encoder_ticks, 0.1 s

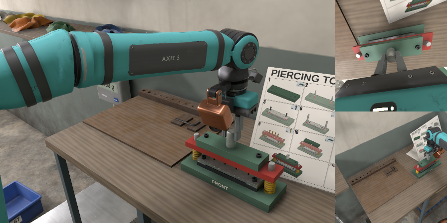R joints 33 1 97 0 81 163, 574 -335 152, 0 0 -100, -27 -96 0, 24. Base. Camera -111 -486 572, 81 39 -45, 40 -91 -6
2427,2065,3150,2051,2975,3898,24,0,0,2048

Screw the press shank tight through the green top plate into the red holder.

2426,2065,3151,2051,2975,3949,0,0,0,2048
